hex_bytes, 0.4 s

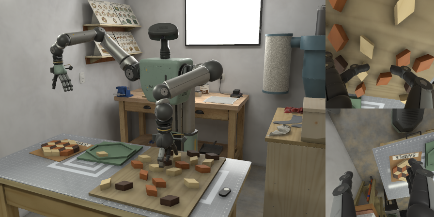R -647 296 1845, 0 100 0, 81 0 -58, 126, tips 0 -75 145, 23 74 147, 0 74 147, -23 74 147. L -1 533 1189, 0 100 0, -30 0 -95, 43, tips 0 31 129, 23 -102 129, 0 -29 130, -23 -102 129. Base. Camera 1570, -1 23 97, 100 2 0

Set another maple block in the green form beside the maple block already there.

8008067FD800800800000800800800800800800800800800800800800C4598787B7FC7F0640A86800800800800800800800800800800800800800800800
